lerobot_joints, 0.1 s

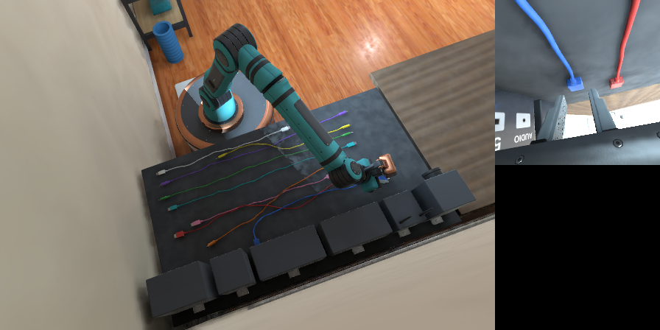R joints -43 23 91 57 52 -92, 601 714 34, -18 74 -64, -97 -23 0, 32. Camera 1003 342 1133, -38 -11 -92, -3 99 -11
{"j1.pos": -43.4, "j2.pos": 23.2, "j3.pos": 91.3, "j4.pos": 57.2, "j5.pos": 51.8, "j6.pos": -91.8, "grip.pos": 29}

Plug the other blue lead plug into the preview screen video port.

{"j1.pos": -43.5, "j2.pos": 23.8, "j3.pos": 92.2, "j4.pos": 58.3, "j5.pos": 50.9, "j6.pos": -93.4, "grip.pos": 29}
